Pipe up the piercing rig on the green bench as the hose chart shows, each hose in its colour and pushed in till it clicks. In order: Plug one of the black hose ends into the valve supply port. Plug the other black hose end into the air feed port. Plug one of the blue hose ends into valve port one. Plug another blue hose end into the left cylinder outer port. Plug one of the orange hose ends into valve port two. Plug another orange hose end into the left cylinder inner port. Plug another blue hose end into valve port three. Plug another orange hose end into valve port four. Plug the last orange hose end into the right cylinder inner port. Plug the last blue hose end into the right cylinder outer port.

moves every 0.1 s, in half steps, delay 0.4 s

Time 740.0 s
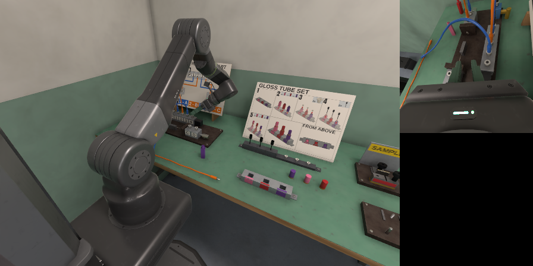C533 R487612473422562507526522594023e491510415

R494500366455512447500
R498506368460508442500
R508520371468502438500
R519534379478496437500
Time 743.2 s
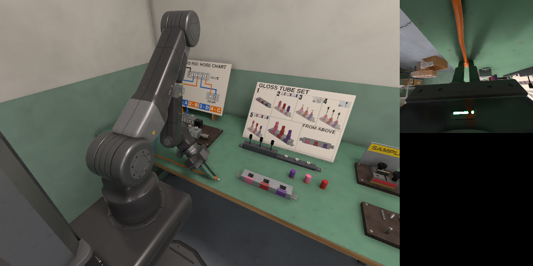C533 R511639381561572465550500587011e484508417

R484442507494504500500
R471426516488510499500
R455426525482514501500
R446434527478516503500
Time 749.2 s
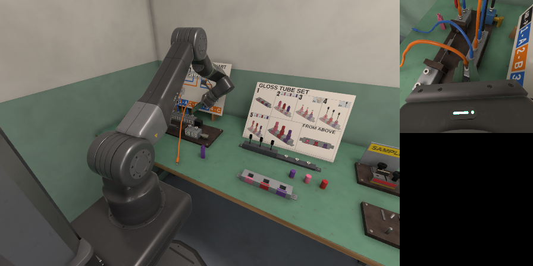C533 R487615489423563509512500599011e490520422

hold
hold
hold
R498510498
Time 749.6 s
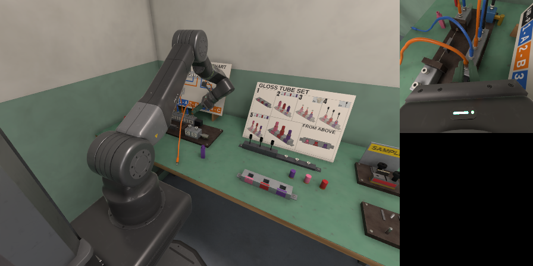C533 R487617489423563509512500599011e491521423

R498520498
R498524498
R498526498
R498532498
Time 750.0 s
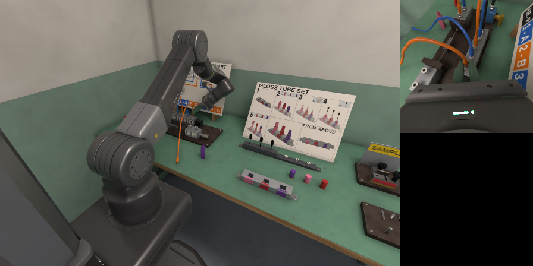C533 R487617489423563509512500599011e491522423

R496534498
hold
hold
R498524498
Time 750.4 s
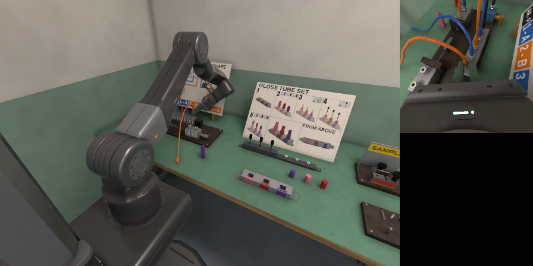C533 R487618489421561509511499599011e492523424

R498516498
R498510498
R500508498
R500506498
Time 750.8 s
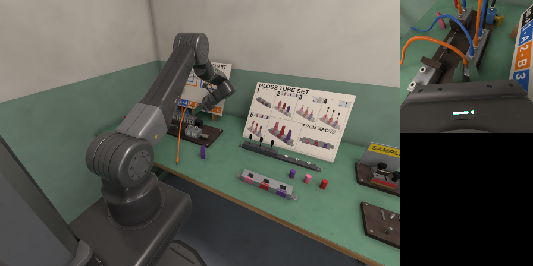C533 R487618489421560510511499599011e492524424

hold
hold
R500510498
R500514498
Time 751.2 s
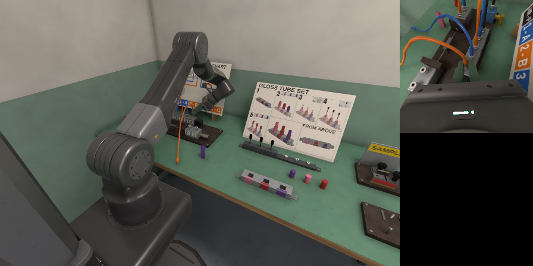C533 R487618489422562509511500599011e491523424

R498522498
R498530498
R496536498
R496538498
R496538500
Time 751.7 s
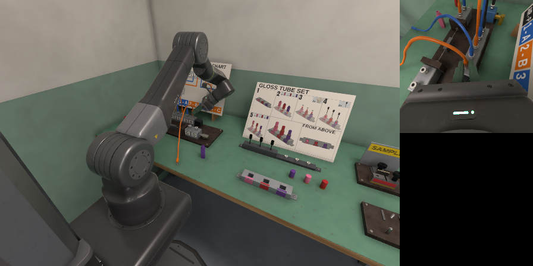C533 R487618489422562509511500599011e491523424

hold
R500506498
R500496498
R500492498
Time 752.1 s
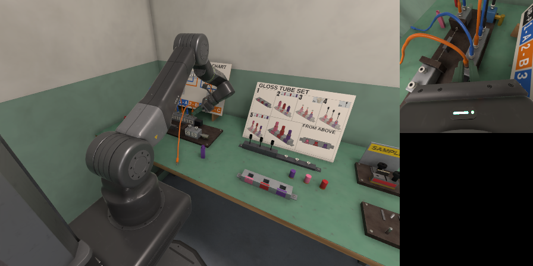C533 R487620489421561510511499599011e492524424

R502488498
R502486498
hold
hold
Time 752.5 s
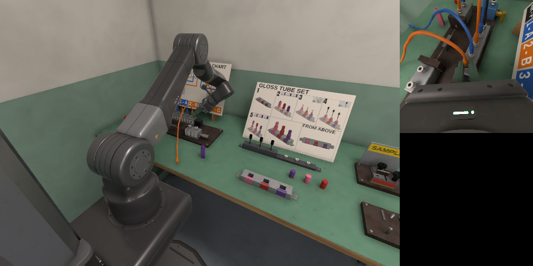C533 R487621489423563508511501599011e491524424

hold
hold
hold
R500498498500500500500
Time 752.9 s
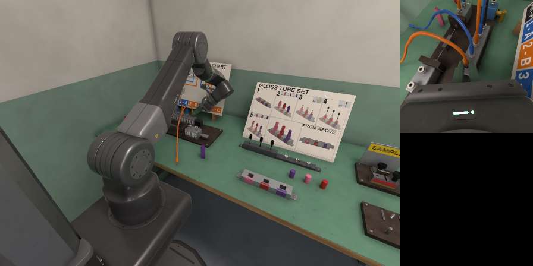C533 R487620489423564509512500599011e491523424

hold
hold
hold
hold
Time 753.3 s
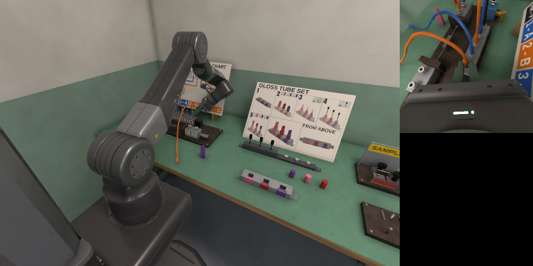C533 R487620489423563509511500599011e491522424

hold
hold
hold
hold
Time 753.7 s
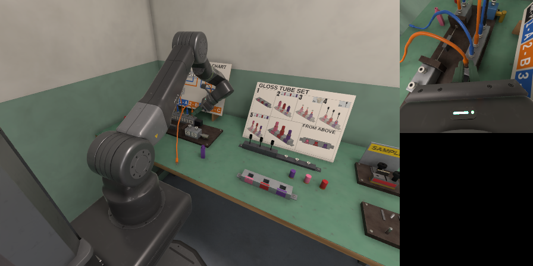C533 R487620489423564509511500599011e491522424

hold
hold
hold
R500498498500500500512
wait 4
R498488498
R498472498502500502500
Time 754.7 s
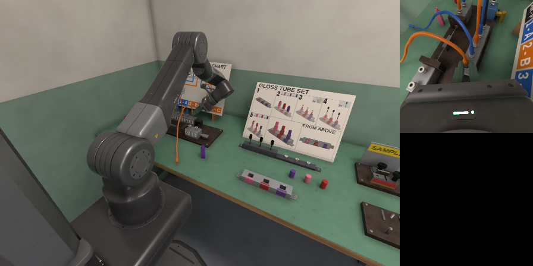C533 R487620489423564509511500599023e491523424

R490468499
R476478501
R474488504
hold
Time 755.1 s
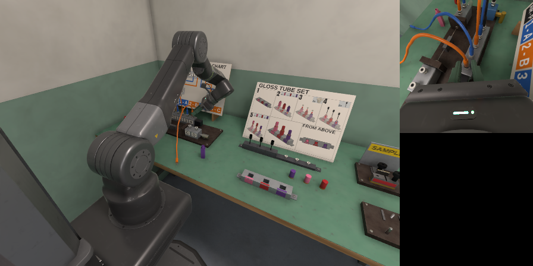C533 R487617489423563509511500599023e490521423

hold
R500500496500500500478
hold
R500498498
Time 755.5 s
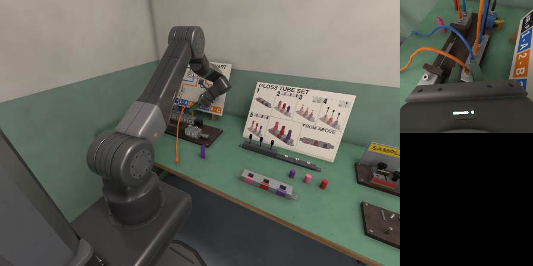C533 R483614490423563509511500599023e488518422

hold
hold
hold
hold
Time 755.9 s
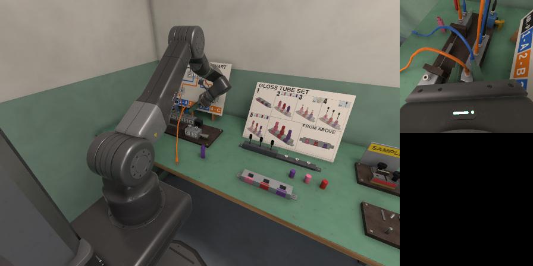C533 R483614490423563509512500599014e488518422

R500506498
R500510498
R500520498
R498526498
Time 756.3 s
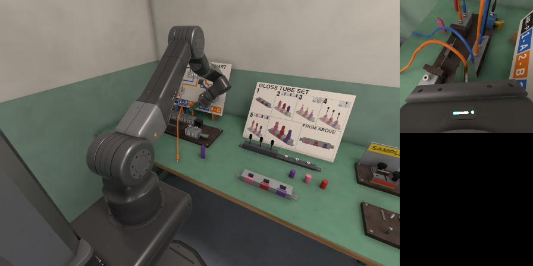C533 R483614490423563509511500599005e488518422

R500528498
R500530498
R500530498
R500528498
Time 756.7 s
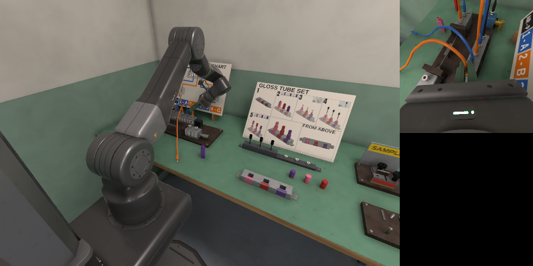C533 R482615490422562509511499599005e488519423

R502516498
R502506498
R504498498
R504494498
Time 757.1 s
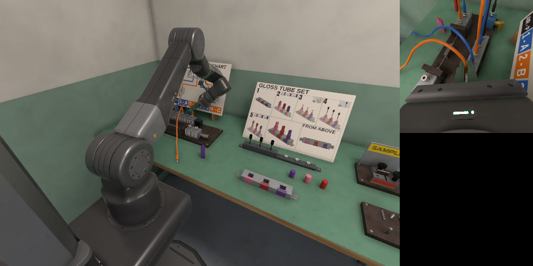C533 R482615490422562510511499599005e488520423

R504494496
hold
hold
R502496498500500500518
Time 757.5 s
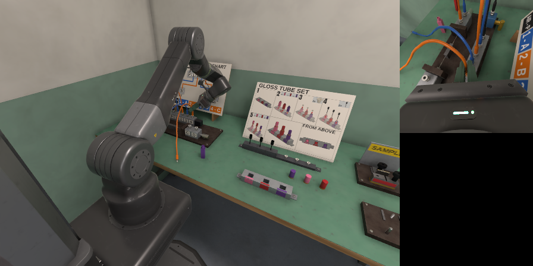C533 R482615490422562509511500599005e488519423

hold
hold
hold
hold
hold
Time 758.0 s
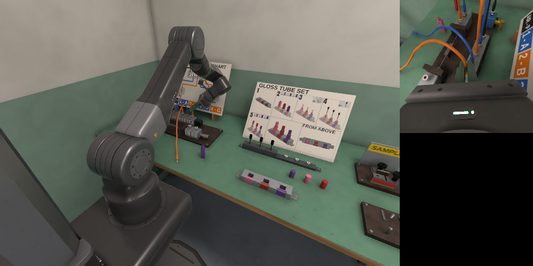C533 R483615490422562509511500599005e488519423

hold
R506498498
R516496495
R538492492
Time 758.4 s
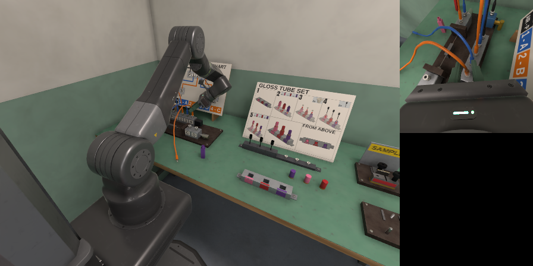C533 R483614490423563509512500599023e488518422

R560490490
R550484473488504495500
R517476449471510486500
R482472429458516477500
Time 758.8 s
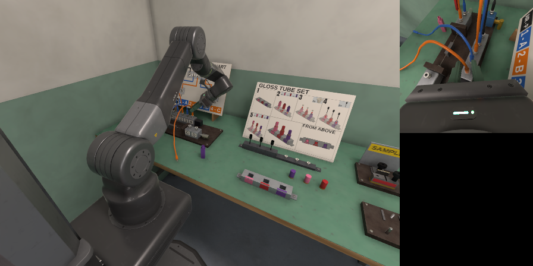C533 R487613489423563509511500599023e490519422

R459476420452520471500
R451486421450522465500
R453496425453524459500
R458506428457524455500
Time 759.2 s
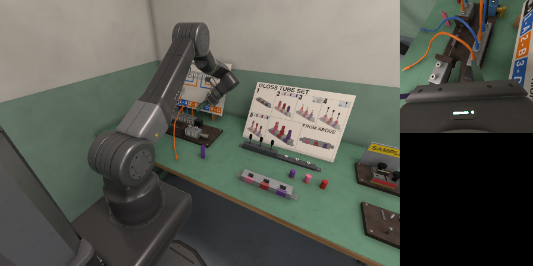C533 R492609480429571502519517597023e489511417

R462514430459526450500
R464518430463526448500
R464518428465524446500
R463516420471524446500
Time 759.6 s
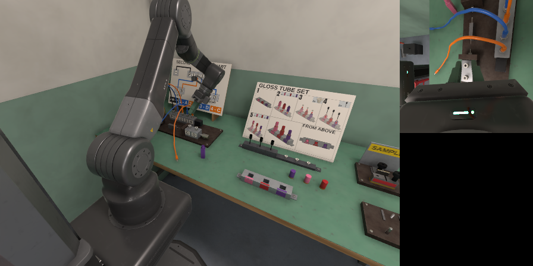C533 R483608463452587486544538581023e474497410

R463514412476524443500
R466510408485520445500
R473508412495514450500
R479504427500510462500
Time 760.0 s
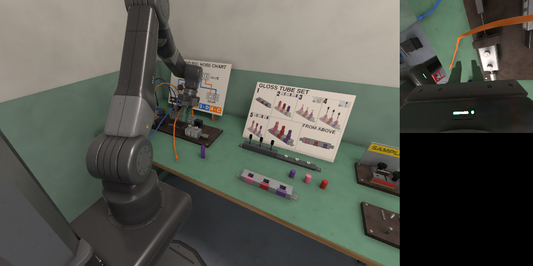C533 R477612450480594471570534563023e463492407

R487502449501508476500
R494502470501504486500
hold
hold
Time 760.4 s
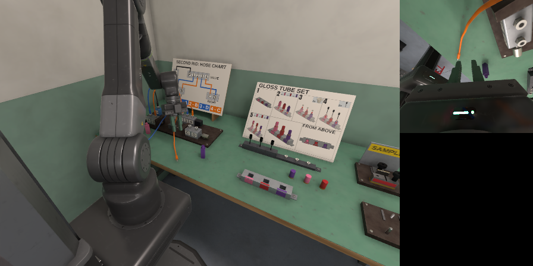C533 R470614431512593464586508550023e449486401

hold
hold
R499510490500504500500
R499524482500510500500
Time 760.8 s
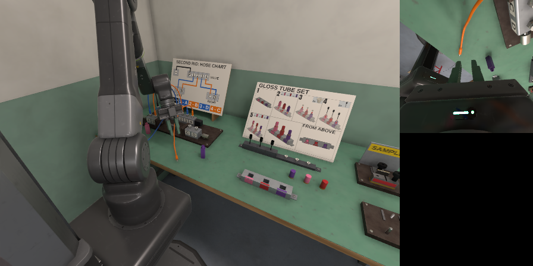C533 R469614426520591464588500548023e445484398

R500544470498518500500
R502560460498524500500
R503568454498526500500
R501568454498526500500
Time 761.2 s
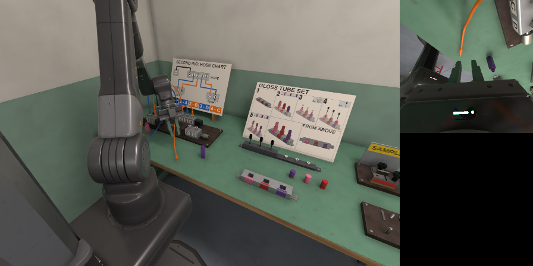C533 R469617424518591464589500545023e445485400

R500560466498518500500
R501548482500510500500
R502532492
R500518496
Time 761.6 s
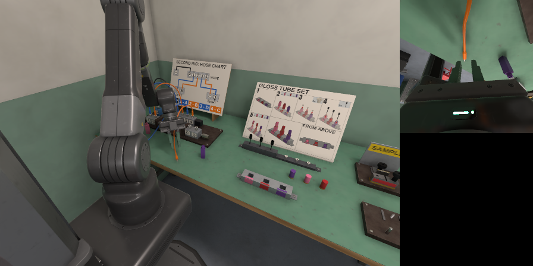C533 R469629417512591459596500529023e447490407

R500506498
hold
R500500498500500500478
hold
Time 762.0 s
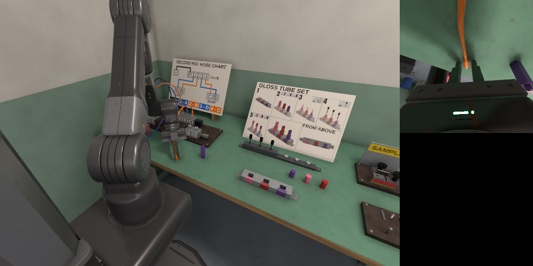C533 R469639413509590458597500523023e448497415

hold
hold
hold
hold
R500482498
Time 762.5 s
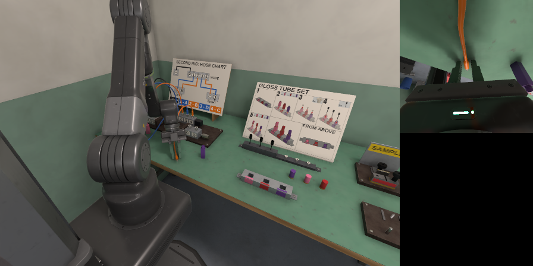C533 R469639413510590458597500523013e448498416

R502464500500500504500
R505456514505500522500
R510456529511498541500
R513460543519496555500
